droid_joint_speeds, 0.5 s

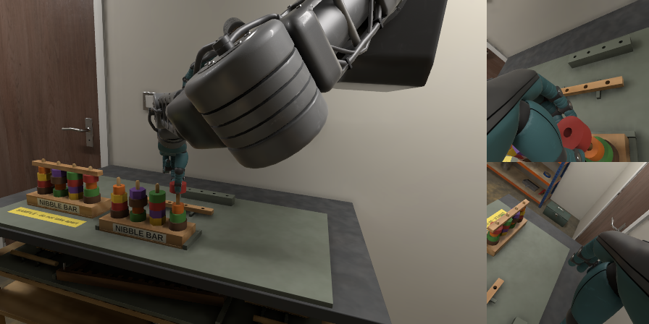R joints 33 24 -28 129 21 -111 39, 483 -147 403, 0 0 -100, 100 0 0, 96, tips 15 -12 123, 21 106 124, 4 106 125, -13 107 122. L joints 25 52 -54 116 55 -50 -10, 418 125 167, 0 0 -100, -50 87 0, 34, tips 15 -22 124, 24 -71 125, 6 -70 125, -10 -42 56. Torso joints 730. Base. Camera 94 735 400, 24 -94 -23, -96 -26 7

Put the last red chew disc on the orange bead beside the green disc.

[0.00, 0.00, 0.00, 0.00, 0.00, 0.00, 0.00, 0.00, 0.000, 0.000, 0.000, 0.000, 0.000, 0.000, 0.000, 0.000, 0.000, 0.000, 0.000, 0.000, -0.05, -0.06, -0.05, -0.15, -0.02, 0.10, -0.08, 0.56, -0.004, 0.052, 0.011, 0.004, -0.032, 0.006, -0.001, -0.028, 0.007, 0.000, -0.001, -0.001, 0.000, 0.000, 0.000, 0.000]
